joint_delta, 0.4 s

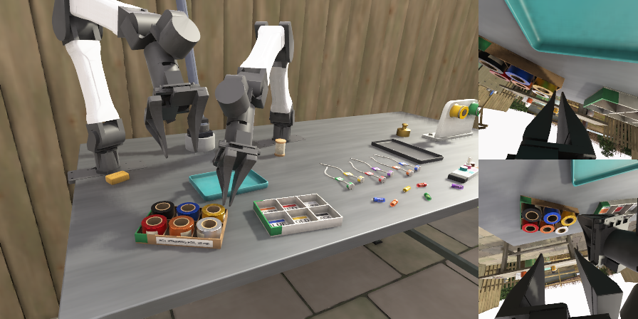R joints 24 -13 118 38 105 22, 373 -194 142, 65 0 -76, 5 100 4, 55. L joints 50 36 85 15 99 27, 427 -120 38, 56 -42 -71, 39 89 -21, 10. Camera 894 -368 335, -80 47 -37, 50 87 2

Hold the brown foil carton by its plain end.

L500508500484500500500
